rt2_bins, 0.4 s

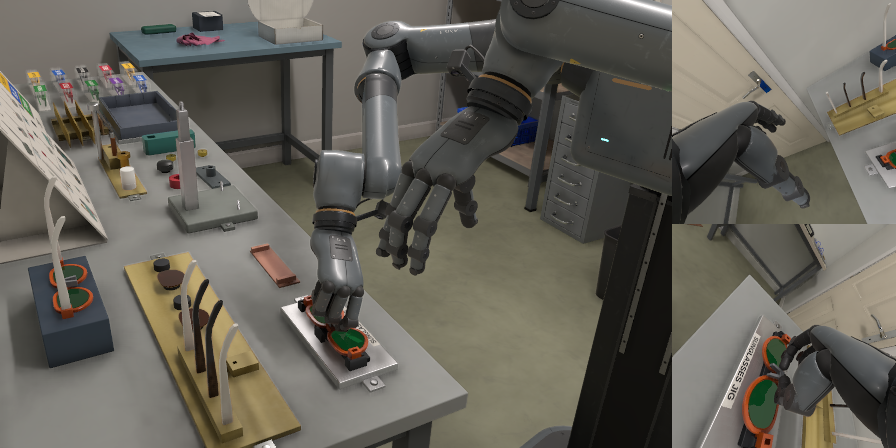R 544 -231 38, 25 -13 -96, 42 91 -1, 1, tips 17 32 108, 25 56 109, 6 44 67, -13 41 60. L 583 -19 292, 0 0 -100, -100 0 0, 96, tips 17 13 122, 29 -106 123, 6 -107 125, -18 -107 121. Camera 1063 381 618, -58 -67 -46, -76 64 2

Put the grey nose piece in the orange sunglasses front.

0 129 128 127 128 149 130 253 128 128 128 128 128 128 128 128 128 128 128 128 128 128 128 128 128 128 0 128 128 128 128 128 128 128 128 128 128 128 128
